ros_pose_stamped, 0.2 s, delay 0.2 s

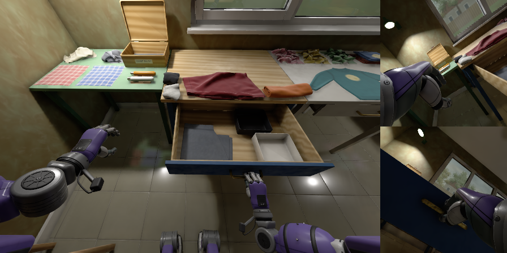R 339 -259 686, 82 0 -57, 57 0 82, 0, tips 16 45 124, 22 52 125, 5 48 122, -12 50 121. L 398 274 896, 47 0 -88, -88 0 -47, 40, tips 15 -20 124, 21 -75 125, 4 -74 125, -13 -75 121. Base. Head 0 53. Camera 164 0 1296, 61 0 -80, 0 -100 0
right_pose: {position: {x: 0.3388, y: -0.2590, z: 0.6862}, orientation: {x: 0.628, y: 0.625, z: 0.328, w: 0.329}}
right_gripper: {position: 0.0000}
right_thumb: {thumb_x: 0.0161, thumb_y: 0.0451, thumb_z: 0.1236}
right_index: {index_x: 0.0221, index_y: 0.0522, index_z: 0.1248}
right_middle: {middle_x: 0.0045, middle_y: 0.0479, middle_z: 0.1222}
right_ring: {ring_x: -0.0124, ring_y: 0.0503, ring_z: 0.1210}
left_pose: {position: {x: 0.3980, y: 0.2745, z: 0.8962}, orientation: {x: -0.685, y: 0.687, z: -0.172, w: 0.169}}
left_gripper: {position: 0.0398}
left_thumb: {thumb_x: 0.0152, thumb_y: -0.0196, thumb_z: 0.1241}
left_index: {index_x: 0.0206, index_y: -0.0746, index_z: 0.1252}
left_middle: {middle_x: 0.0036, middle_y: -0.0743, middle_z: 0.1251}
left_ring: {ring_x: -0.0127, ring_y: -0.0750, ring_z: 0.1212}
base: {forward: 0.0000, left: 0.0000, turn_left: 0.000}
head: {pan: 0.000, tilt: 0.919}

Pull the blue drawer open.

right_pose: {position: {x: 0.3267, y: -0.2590, z: 0.6882}, orientation: {x: 0.629, y: 0.625, z: 0.327, w: 0.327}}
right_thumb: {thumb_x: 0.0221, thumb_y: 0.0741, thumb_z: 0.1085}
right_index: {index_x: 0.0191, index_y: 0.0333, index_z: 0.1155}
right_middle: {middle_x: 0.0041, middle_y: 0.0457, middle_z: 0.1213}
right_ring: {ring_x: -0.0120, ring_y: 0.0483, ring_z: 0.1199}
left_pose: {position: {x: 0.3977, y: 0.2744, z: 0.8964}, orientation: {x: -0.685, y: 0.687, z: -0.172, w: 0.170}}
left_thumb: {thumb_x: 0.0151, thumb_y: -0.0197, thumb_z: 0.1241}
left_index: {index_x: 0.0206, index_y: -0.0744, index_z: 0.1252}
